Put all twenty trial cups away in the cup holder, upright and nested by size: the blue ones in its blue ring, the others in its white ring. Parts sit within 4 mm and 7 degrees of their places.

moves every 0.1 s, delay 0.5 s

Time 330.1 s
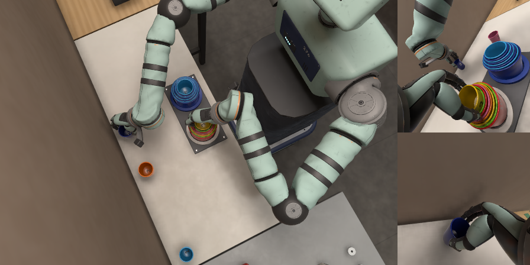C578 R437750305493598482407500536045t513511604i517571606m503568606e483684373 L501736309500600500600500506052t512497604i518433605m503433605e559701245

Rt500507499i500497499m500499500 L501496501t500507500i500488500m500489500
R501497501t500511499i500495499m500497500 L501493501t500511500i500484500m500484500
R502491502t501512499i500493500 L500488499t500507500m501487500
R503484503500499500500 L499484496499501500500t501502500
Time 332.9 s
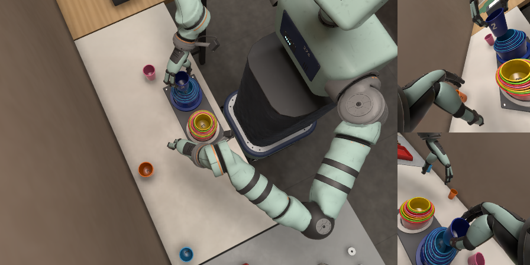C578 R486720339513598485429499430041t513512604i518566605m503566605e482660434 L491727284500600500593500463076t513505604i518416605m504416605e573699236

R502502500t501506500i499496500m500498500
R502507499501500500500t501500500i500499500m500499500
R502514499502500500500t500499500i500501500m500501500
R501520500m500501500
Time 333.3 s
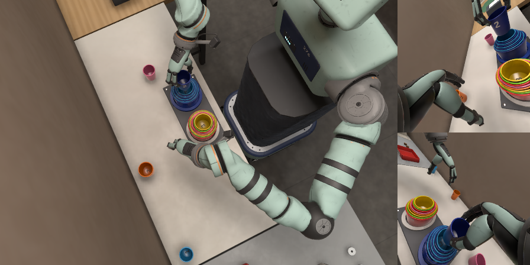C578 R486720339514598486431500427041t513512604i518566605m503566605e482660434 L491727284500600500593500463076t513505604i518416605m504416605e573699236

R501522501
R501521501
R501517501
R501511501
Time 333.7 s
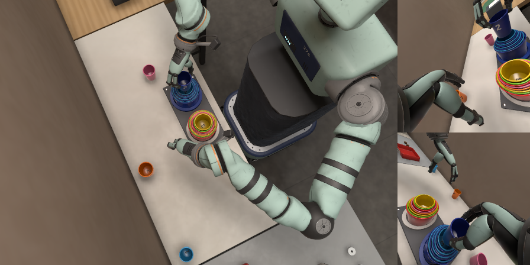C578 R487722339514598487431500427043t513510605i518566606m503566605e482661433 L491727284500600500593500463076t513505604i518416605m504416605e573699236

R501505500
hold
hold
hold
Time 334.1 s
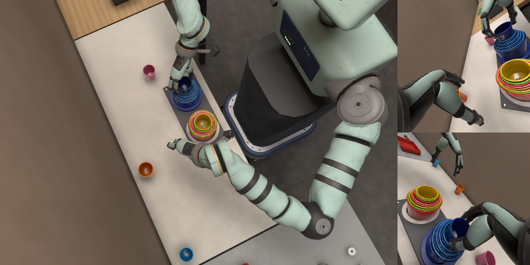C578 R487732339514598488431501427045t513510605i518567605m503568605e479666431 L491727284500600500593500463076t513505604i518416605m504416605e573699236

R501496501t499495500i500506500m500506500 L492503497t500495500i500505500m500505500
R500493501t499490499i500512499m500510500 L482508494t500495501i500502501m500502500
R496487503t500490500i500511500 L473513492t500498500i500501500m500502500
R489482508t500495500i500505500 L466516489t500499500
R475487516502502502500 L461518488t500496500i500504500m500502500
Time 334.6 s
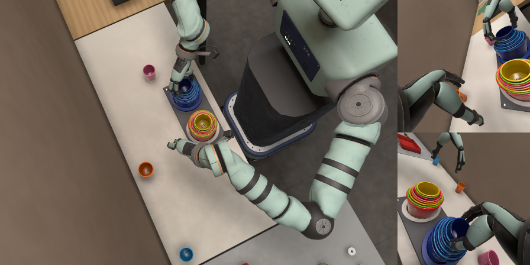C578 R487735339514598488431501428045t513510605i518567605m503568605e479669431 L491727284500600500593500463076t513505604i518416605m504416605e573699236

R464497523504504503500e509492517 L460518488t500499500i500502500
R460507525504504504500 L461518487t500498500i500501500
R461514524504504505500 L462517488t500501499
R464522523505505505500 L468514490t500498500m500501500
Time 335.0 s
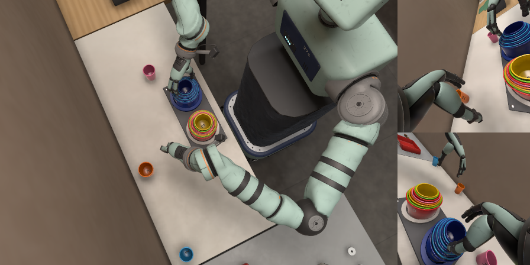C578 R486732340514598488431501428062t512502604i518577605m503576605e479667432 L483730282500600501593500463070t513501605i518419606m504419605e568702239

R468527521505505505500 L477510492t500502500
R474525517504505505500 L489504495
R481519512504504505500 L498499499
R491509506
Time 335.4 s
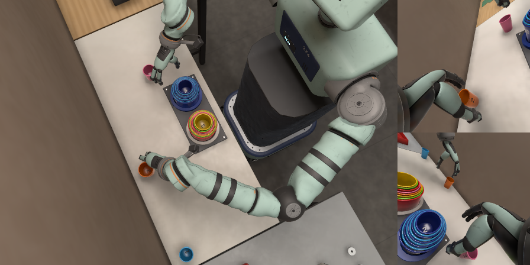C578 R472731348510599491428501430064t512501604i518578605m503577605e483664440 L466739276501600501593500463066t513499605i518421606m504420605e557706248

R499502501501501502500
L501498500500500500500
L501499500
R501498500
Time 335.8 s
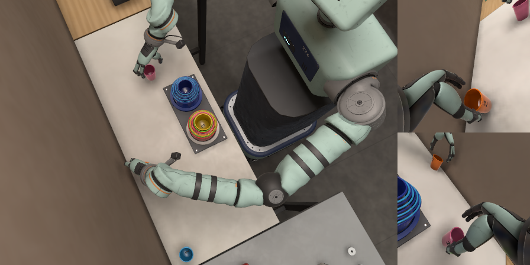C578 R456742358503600497423501436064t512501604i518578605m503577605e483668442 L455745273500600501593500463066t513500605i518421606m504421605e549707255

hold
hold
R502498499 L502498500
hold
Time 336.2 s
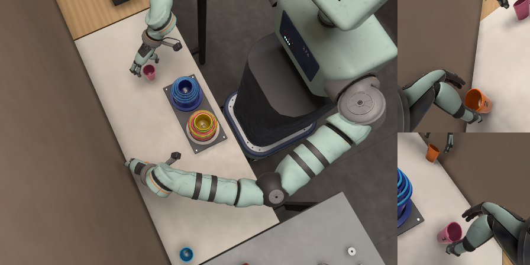C578 R454745359500600500422500438064t512501604i518578605m503577605e483670442 L455744273500600500593500463067t513501605i518421606m504421605e548706256

R501498499 L502498500
hold
hold
hold
L502506500t500496500i500503500m500505500
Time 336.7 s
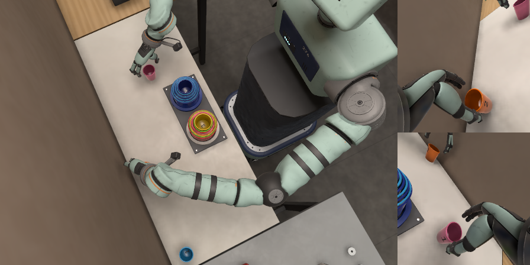C578 R454745359500600500422500438064t512501604i518578605m503577605e483670442 L455745273500600500593500463067t513501605i518421606m504421605e548707256

L502513500
L501512501t500496500m500505500
L501507501t500496500i500503500m500505500
L502502500t500496500m500505500
L502500500t500496500i500503500m500505500
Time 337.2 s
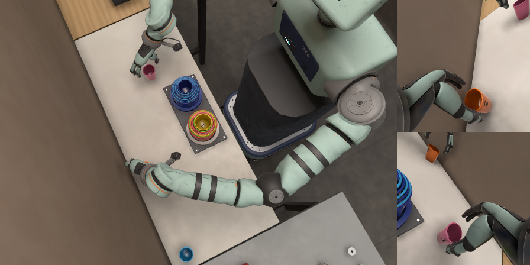C578 R454745359500600500422500438064t512501604i518578605m503577605e483670441 L455745272500600500593500463067t513501605i518421606m504421605e549707255

Lt500496500i500503500m500505500
L501498500t499496500m500505500
Lt499496500i500503500m500505500
Lt500496500i500503500m500505500
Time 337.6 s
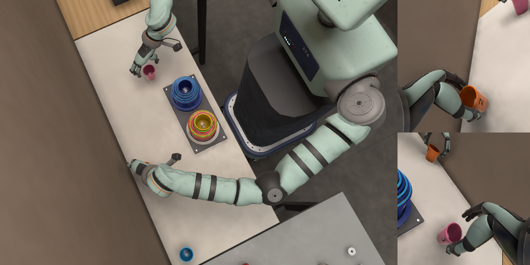C578 R454745359500600500422500438064t512501604i518578605m503577605e483670441 L455750273500600500593500463055t513495605i517425606m504429605e549709256

Lt500501500m499500500
Li500503500m500499500
L502496501i500504500
L504487502
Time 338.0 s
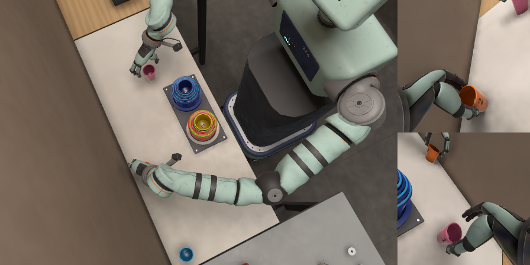C578 R454745359500600500422500438064t512501604i518578605m503577605e483670441 L455750272500600500593500463047t513491605i517428606m504434605e549709256

L508476505500499500500i500505500
L519471513500496500500i500506500
L530470522500492500500t500499500i500502500m500501500
L536471527500491500500t500494499i500502499m500502499
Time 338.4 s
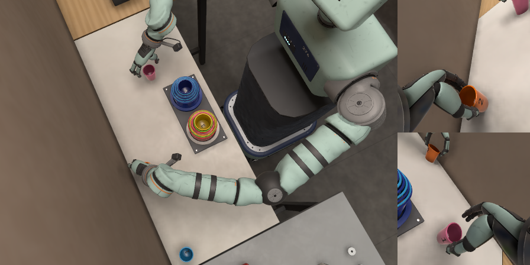C578 R454745359500600500422500438064t512501604i518578605m503577605e483670441 L455750273500600500593500463047t513492605i517431606m503434606e549709256

L538471528501491500500t501489499i500504499m500504499
L538472529501491499500t501487499i500507499m500504499
L537472529501491499500t501489500
L537472529501491499500t501488499i500509498m500505499
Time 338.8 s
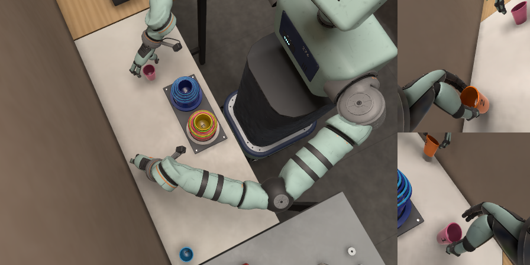C578 R454745359500600500422500438064t512501604i518578605m503577605e483670441 L462739278499600500595500469046t513493605i517436606m504434606e554706250

L538474529500491499500
L540482531500490499500i500509499
L540490531501490499500
L535496526501491499500
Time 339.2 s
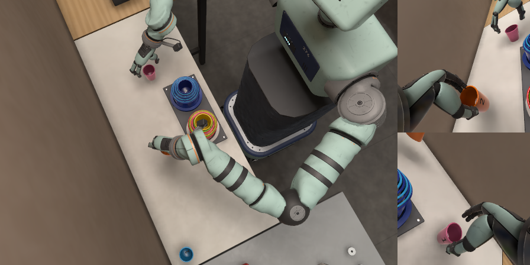C578 R454745359500600500422500438064t512501604i518578605m503577605e483670441 L478727291499600500599501483042t513490604i518435606m504436605e560699243

L527500520500492499500
L515501511500495499500
L505499504500498499500
hold
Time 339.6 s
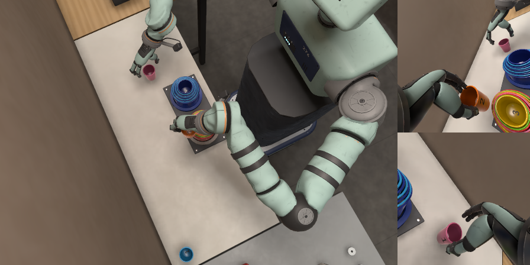C578 R454745359500600500422500438064t512501604i518578605m503577605e483670441 L493720302498600500600502496042t513490605i518436605m504436605e560692242

L502499500500500499500
L502499500
R502499500t500503500i500497500m500497500 L501499500t500491499i499506499m500503500
R502506500t500505500i500495500m500495500 L499500500501500501500t500497500i500502500m500501500
